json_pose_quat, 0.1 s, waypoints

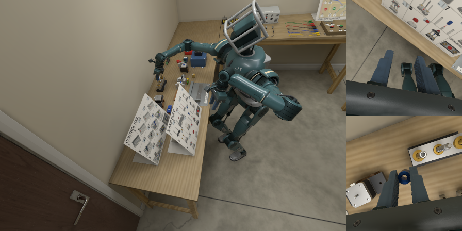R 563 -405 1002, 27 -22 -94, -63 -77 0, 19. L 381 217 1159, 30 -6 -95, -19 -98 0, 35. Base. Camera 717 807 1912, -11 -64 -76, -92 35 -16
{"right": {"position": [0.563, -0.405, 1.002], "rotation": [0.058, 0.927, -0.331, 0.167], "gripper": 0.019}, "left": {"position": [0.381, 0.217, 1.159], "rotation": [0.016, 0.983, -0.093, 0.155], "gripper": 0.035}, "base": [0.000, 0.000, 0.000]}

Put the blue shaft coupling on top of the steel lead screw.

{"right": {"position": [0.520, -0.463, 1.012], "rotation": [0.058, 0.934, -0.310, 0.167], "gripper": 0.000}, "left": {"position": [0.380, 0.217, 1.160], "rotation": [0.018, 0.983, -0.092, 0.158]}}
